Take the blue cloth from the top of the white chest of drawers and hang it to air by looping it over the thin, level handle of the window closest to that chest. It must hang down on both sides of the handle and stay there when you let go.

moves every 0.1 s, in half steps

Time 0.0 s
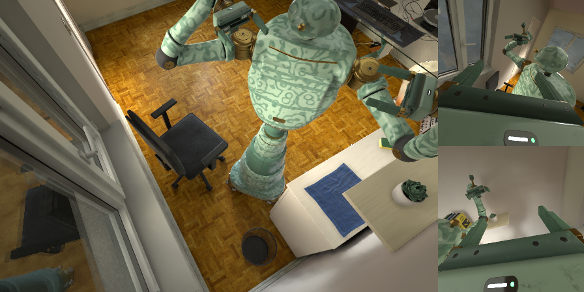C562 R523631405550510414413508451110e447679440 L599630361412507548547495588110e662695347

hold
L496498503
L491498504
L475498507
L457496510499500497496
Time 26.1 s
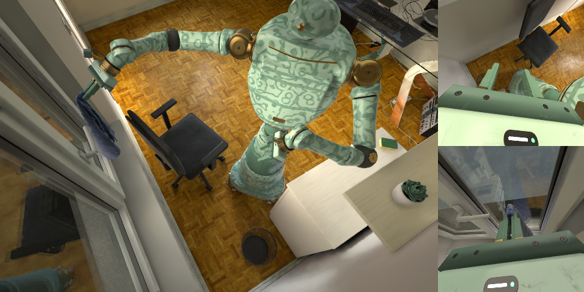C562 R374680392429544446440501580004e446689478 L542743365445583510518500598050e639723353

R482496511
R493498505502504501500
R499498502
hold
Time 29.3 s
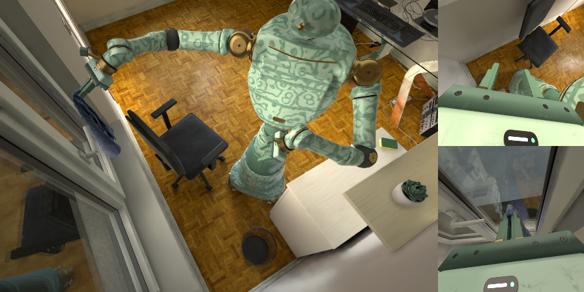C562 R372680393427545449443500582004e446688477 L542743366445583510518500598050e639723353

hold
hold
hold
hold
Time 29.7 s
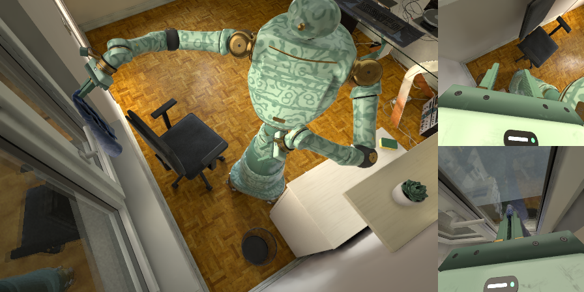C562 R372680393427545449443500582004e446688477 L542743366445583510518500598050e639723353

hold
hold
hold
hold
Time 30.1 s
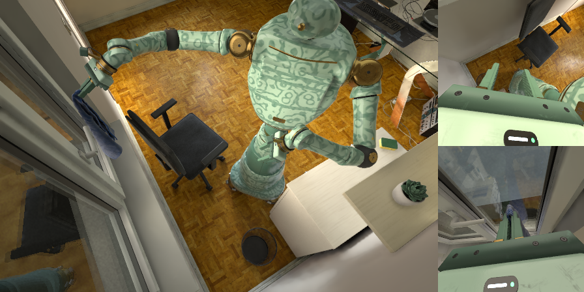C562 R372680393427545449443500582004e446688477 L542743366445583510518500598050e639723353

R498500499
R495500493
R488502480499500502500
R484502468
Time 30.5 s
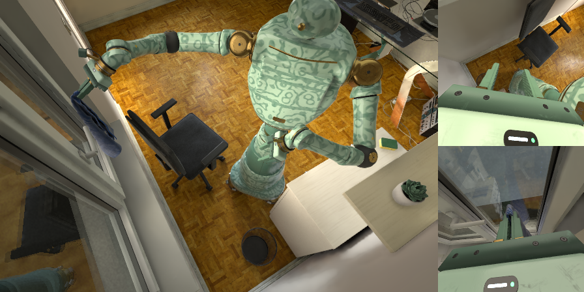C562 R370680391427544449443500582004e445690474 L542743366445583510518500598050e639723353

R477504455496498503500
R475504447496496503500e497512436
R480504443498494503500e497498441
R486500444498494503500e499494444
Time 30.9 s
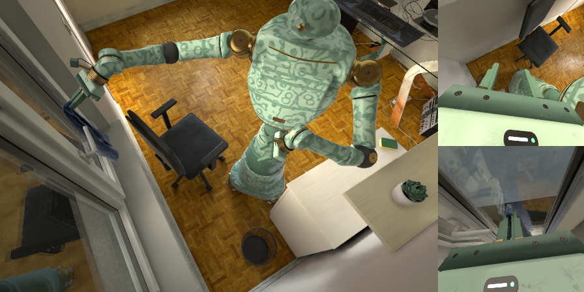C562 R365681380428543446440500580004e445692461 L542743365445583510518500598050e639723353

R498498446499494502500e502492455
R512498447499494502500e501488466
R521500450499492502500
R528500451499490502500
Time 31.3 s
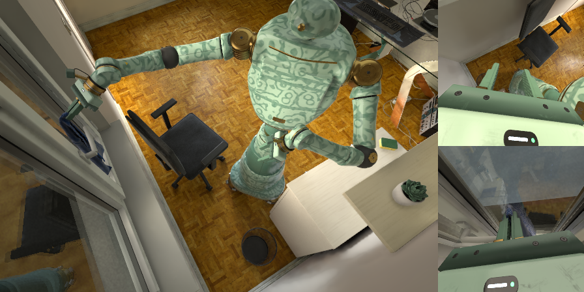C562 R367681369430541442436500577004e445691452 L542743365445583510518500598050e639723353

R533500454500490500500
R536498456500490500500e500492484
R543496460501490498500
R548494467501490498500
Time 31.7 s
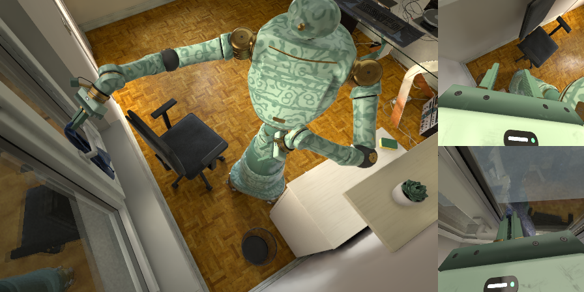C562 R374680359434542437431500572004e445690449 L541743365445583510518500598050e639723353

R558496475501488498500
R563496483501488498500
R563502490502490497500
R563514494505490496500
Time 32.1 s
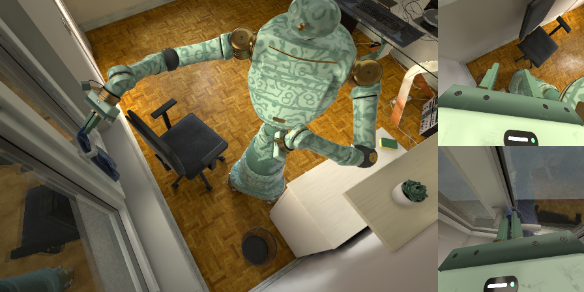C562 R387680355440543433426500567004e445691451 L542743365445583510518500598050e639723353

R559530501507492495500
R557542505507492495500
R551552508507494492500
R543558506508496491500
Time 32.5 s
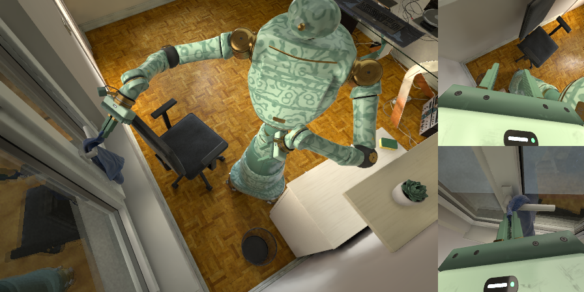C562 R399689355445549433423500563004e445693457 L542743365445583510518500598050e639723353

R530564503509496492500
R520570502511496492500
R509572500511498492500
R501574498510498490500
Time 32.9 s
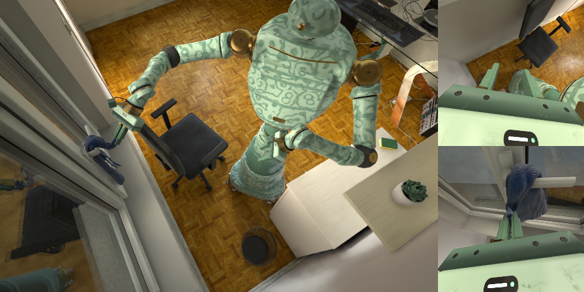C562 R403704356449557435421500562004e445695459 L542743365445583510518500598050e639723353

R496572495509500492500
R493568496508500493500
R489564496508500493500
R485558494508500493500
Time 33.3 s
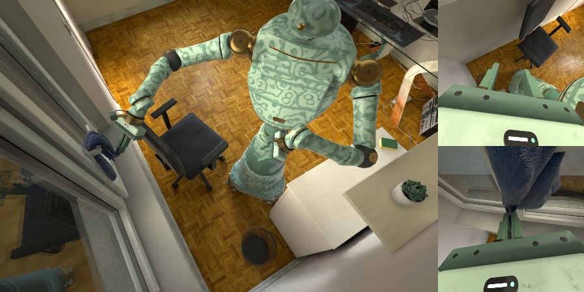C562 R402718355452564439422500562004e446699457 L542743365445583510518500598050e639723353

R482554492507500495500
R481550494506502497500
R482544495505502496500
R487534495504500497500
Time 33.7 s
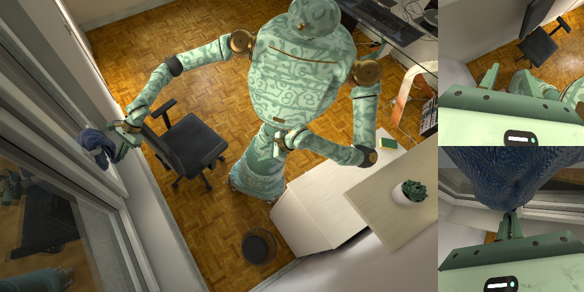C562 R398729353454568443422500563004e447703452 L542743365445583510518500598050e639723353

R490522497503500499500
R497512498
hold
R499500502
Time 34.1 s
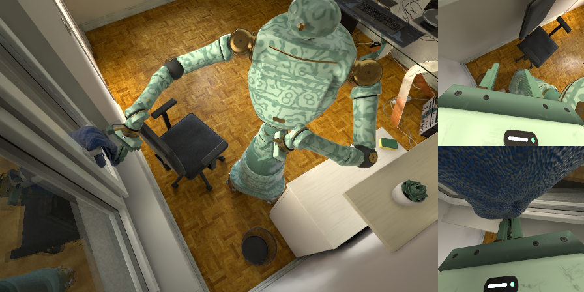C562 R396733352454569444422500563004e448704451 L542743365445583510518500598050e639723353

hold
hold
hold
hold
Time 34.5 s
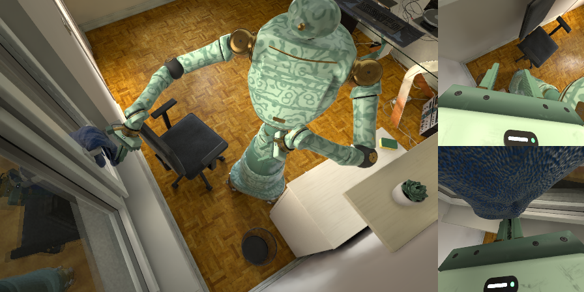C562 R396733352454569444422500563004e448704451 L542743366445583510518500598050e639723353

hold
hold
R502500501
hold
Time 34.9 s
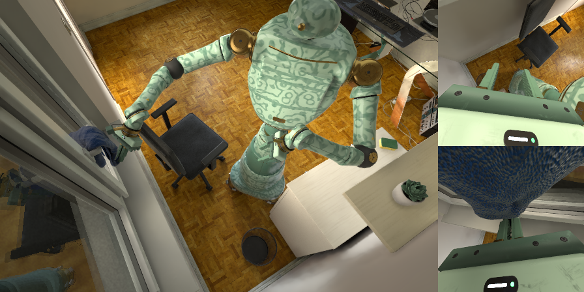C562 R396733352454569444422500563004e448704451 L542743366445583510518500598050e639723353

hold
hold
hold
R500500500501500498534
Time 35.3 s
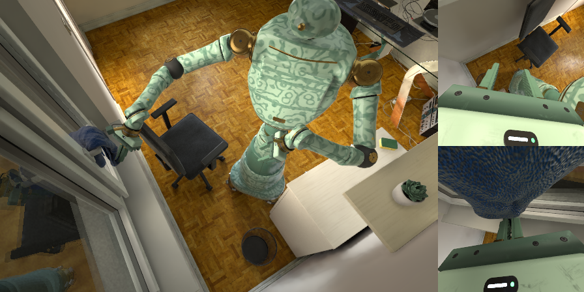C562 R396733353454569444422500563004e448704451 L542743366445583510518500598050e639723353

hold
hold
hold
hold
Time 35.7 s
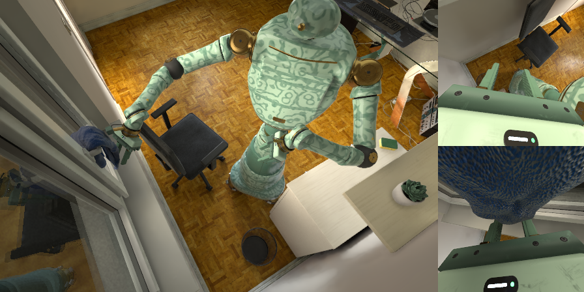C562 R396733352455569444422500563038e448704450 L542743365445583510518500598050e639723353

hold
hold
hold
R502498501
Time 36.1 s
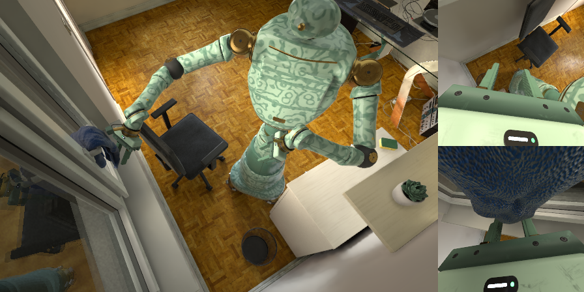C562 R396733352455569444422500563038e448704450 L542743365445583510518500598050e639723353

R505498503
R512498507500500500505
R524498514
R537498521499500502504
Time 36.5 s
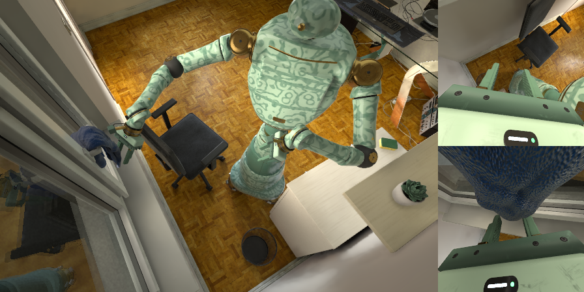C562 R399733354455569444422500563043e448704453 L542743365445583510518500598050e639723353

R548494529
R556490531
R555476529499498502500
R551458524496496503500
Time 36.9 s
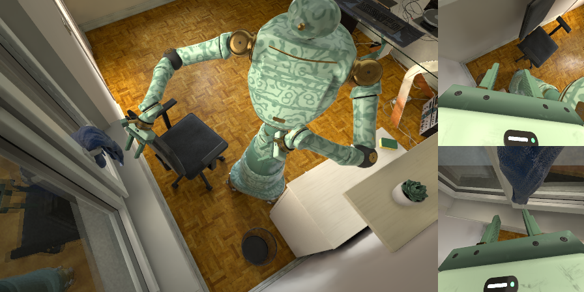C562 R409730360454568443422500563047e446701463 L542743366445583510518500598050e639723353

R542438519494496503500
R535424515494494503497
R529416510493494505497
R522410506491496508490
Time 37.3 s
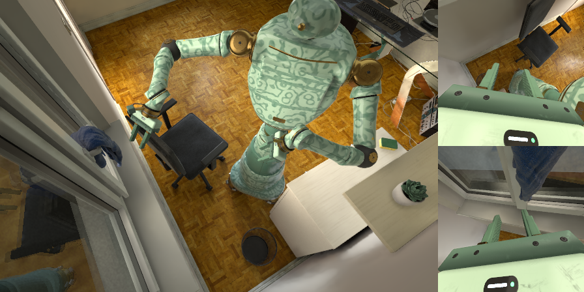C562 R417716363454564438420500560044e445694469 L542743366445583510518500598050e639723353

R513408498488498509500
R504406493486498508488
R500406488485498510500
R496410486485498510491
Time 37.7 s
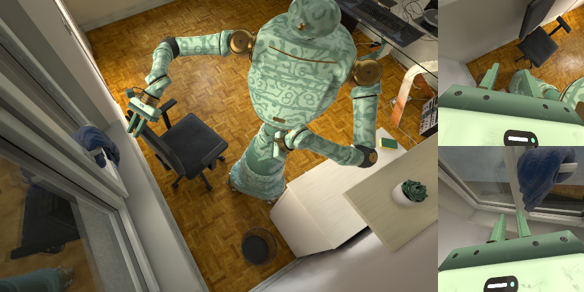C562 R419696362451554432419500559022e445691468 L542743366445583510518500598050e639723353

R495418488487498511500
R496432491489498508500
R498456495493500505500
R499476497
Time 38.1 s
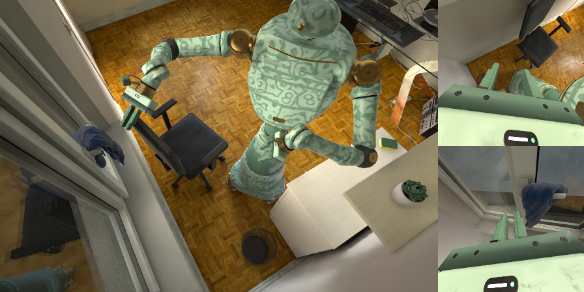C562 R418682360448546428419500558013e444690464 L542743365445583510518500598050e639723353

R500490500497500501500
R500496500499500502503
hold
R500500500500500500495
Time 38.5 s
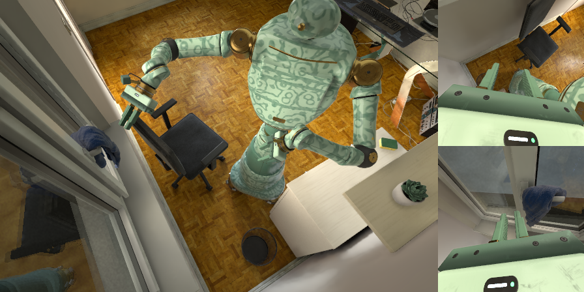C562 R418681360448545427419500558016e444690464 L542743366445583510518500598050e639723353

hold
hold
hold
hold
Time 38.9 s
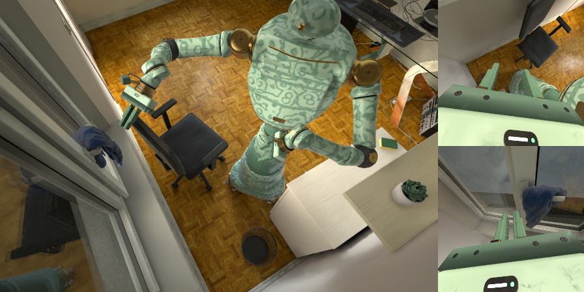C562 R418681360448545427419500558011e444690464 L542743365445583510518500598050e639723353

hold
R502498501
hold
R497496498
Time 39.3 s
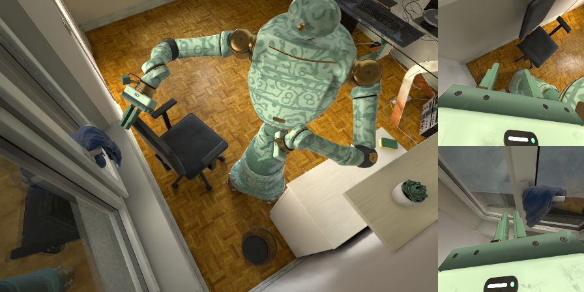C562 R418681360448545427419500558011e444690464 L542743365445583510518500598050e639723353

R491492495499500502503
R478482485496500503500
R464470475496502503494
R451462465494502503500
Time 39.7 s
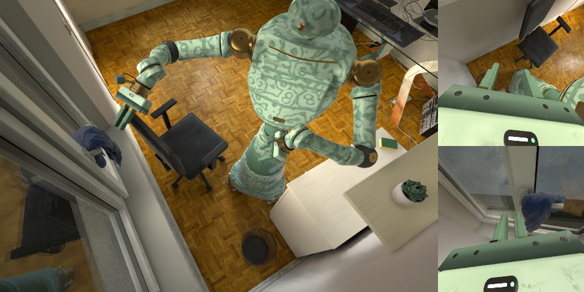C562 R413677357447543427419500559014e444690459 L542743366445583510518500598050e639723353

R445458460493502505486
R444460461493502505500
R444464464494502503500
R444476466495504504500e507482451
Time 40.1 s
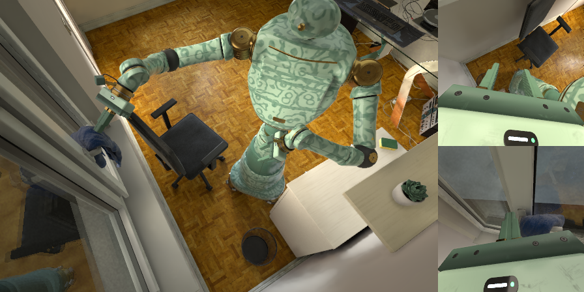C562 R401669348445539426420500559000e446690447 L542743365445583510518500598050e639723353

R445488467495504504500e506480460
R451494472496504503500
R460498477496504503500
R470500483496504503500e505488480
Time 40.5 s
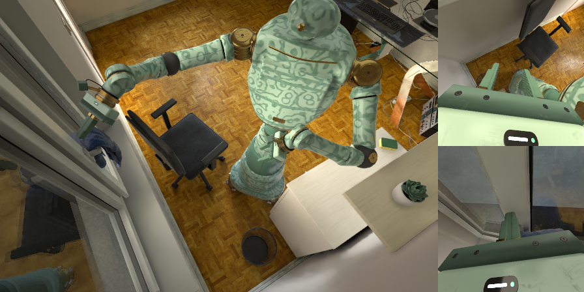C562 R391667342443536426421500561000e447686439 L542743365445583510518500598050e639723353

R477500487496504503500e503488490
R482498492
R485498494498502503500
R485498494498502503500
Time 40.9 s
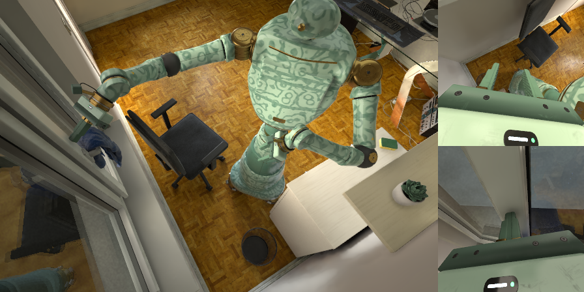C562 R386667340441534427422500563000e448684436 L542743366445583510518500598050e639723353

R486500492
R490500494497502501500
R495500497
hold
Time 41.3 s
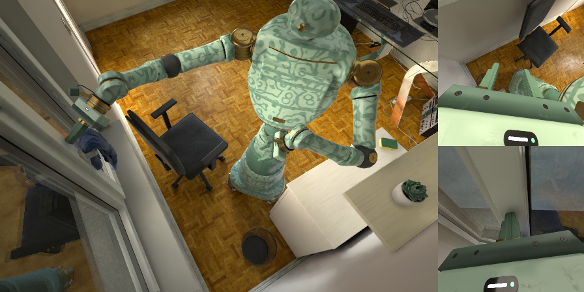C562 R384667338440532427423500564000e449684434 L542743365445583510518500598050e639723353

hold
hold
hold
hold
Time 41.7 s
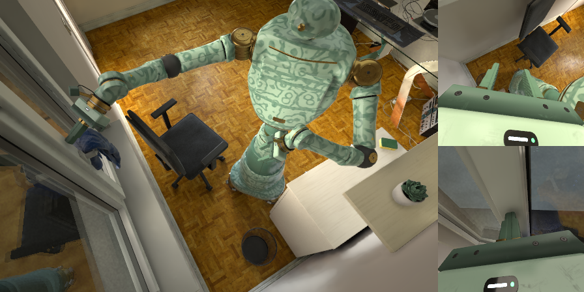C562 R384667338439532427423500564000e449684434 L542743366445583510518500598050e639723353

hold
hold
hold
hold
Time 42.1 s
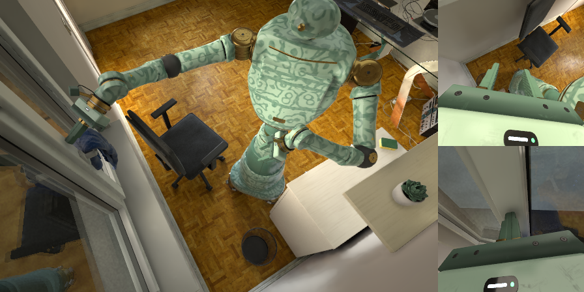C562 R384667338439532427423500564000e449684434 L542743366445583510518500598050e639723353

hold
hold
hold
hold
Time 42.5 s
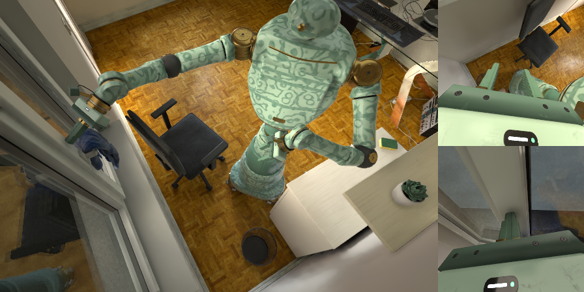C562 R384667338439532427423500564000e449684434 L542743366445583510518500598050e639723353

hold
hold
R505498503
R513498510503498499510
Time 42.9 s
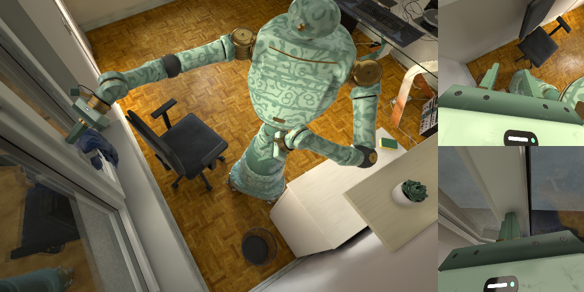C562 R384667338439532427423500564000e449684434 L542743365445583510518500598050e639723353

R529498518503498499507
R543496529503496499509
R557496537504496497500
R562498540505494496509
